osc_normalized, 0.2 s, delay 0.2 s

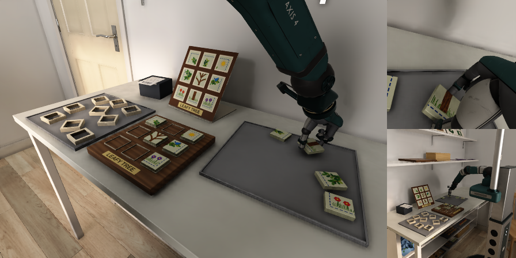R 752 -298 38, 9 12 -99, 80 -59 0, 30, tips 15 15 124, 15 76 125, 7 43 68. Camera 172 -353 351, 66 57 -50, 66 -75 2

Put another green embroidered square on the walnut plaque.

[-0.285, 0.294, 0.099, -0.020, 0.032, 0.105, 0.68, 0.000, 0.000, 0.000, 0.000, 0.000, 0.000, 0.000, 0.000, 0.000]
